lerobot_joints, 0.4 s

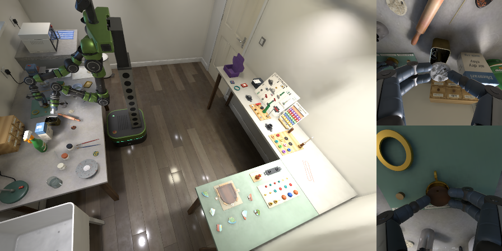R joints -19 42 45 40 -81 98, 659 52 22, -1 0 -100, 12 -99 0, 30, tips 0 -24 130, 12 23 131, -12 23 131. L joints -2 -1 127 -41 -99 -95, 508 278 141, 42 0 -91, 0 100 0, 27, tips 0 23 128, 12 -21 131, -12 -22 131. Torso joints 559. Base. Camera -150 1447 1342, -28 -53 -80, -94 30 14
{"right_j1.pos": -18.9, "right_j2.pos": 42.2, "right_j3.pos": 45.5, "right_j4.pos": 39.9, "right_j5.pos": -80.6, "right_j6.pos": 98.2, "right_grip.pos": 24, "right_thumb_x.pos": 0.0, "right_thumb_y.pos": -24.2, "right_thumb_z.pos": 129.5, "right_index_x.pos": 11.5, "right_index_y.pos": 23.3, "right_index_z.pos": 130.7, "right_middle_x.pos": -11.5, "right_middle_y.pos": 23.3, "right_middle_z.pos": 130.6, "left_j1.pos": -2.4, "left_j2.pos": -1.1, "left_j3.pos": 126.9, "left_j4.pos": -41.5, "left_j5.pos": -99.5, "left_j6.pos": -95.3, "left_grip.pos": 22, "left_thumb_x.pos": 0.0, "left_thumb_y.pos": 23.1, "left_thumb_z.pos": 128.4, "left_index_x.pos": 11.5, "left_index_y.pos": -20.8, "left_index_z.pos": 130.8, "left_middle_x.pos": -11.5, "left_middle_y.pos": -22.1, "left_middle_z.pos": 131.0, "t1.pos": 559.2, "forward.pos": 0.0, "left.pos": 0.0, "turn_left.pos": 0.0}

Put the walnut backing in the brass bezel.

{"right_j1.pos": -18.8, "right_j2.pos": 41.9, "right_j3.pos": 45.6, "right_j4.pos": 39.9, "right_j5.pos": -80.2, "right_j6.pos": 97.7, "right_grip.pos": 12, "right_thumb_x.pos": 0.0, "right_thumb_y.pos": -20.5, "right_thumb_z.pos": 127.9, "right_index_x.pos": 11.5, "right_index_y.pos": 21.0, "right_index_z.pos": 129.8, "right_middle_x.pos": -11.5, "right_middle_y.pos": 21.0, "right_middle_z.pos": 129.7, "left_j1.pos": -2.4, "left_j2.pos": -1.1, "left_j3.pos": 126.9, "left_j4.pos": -41.5, "left_j5.pos": -99.5, "left_j6.pos": -95.3, "left_grip.pos": 10, "left_thumb_x.pos": 0.0, "left_thumb_y.pos": 10.2, "left_thumb_z.pos": 121.5, "left_index_x.pos": 11.5, "left_index_y.pos": -11.7, "left_index_z.pos": 126.6, "left_middle_x.pos": -11.5, "left_middle_y.pos": -12.0, "left_middle_z.pos": 126.8, "t1.pos": 559.2, "forward.pos": 0.0, "left.pos": 0.0, "turn_left.pos": 0.0}
